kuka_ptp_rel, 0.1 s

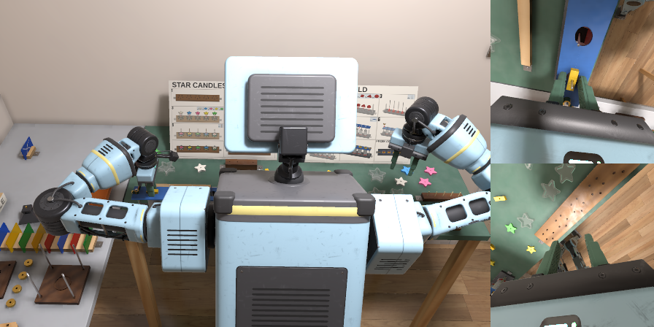R joints 131 80 -72 127 -69 112 -99, 350 -375 251, 0 0 -100, -51 -86 0, 44. L joints 92 88 -58 128 92 -95 -50, 364 408 123, 0 0 -100, -100 0 0, 22. Torso joints 377. Base. Camera -614 109 1164, 73 0 -68, 1 -100 1

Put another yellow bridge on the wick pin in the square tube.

L: PTP_REL {A1 0.38, A2 -0.09, A3 0.43, A4 -0.06, A5 0.48, A6 -0.66, A7 0.06}
L: GRIP(27.3)
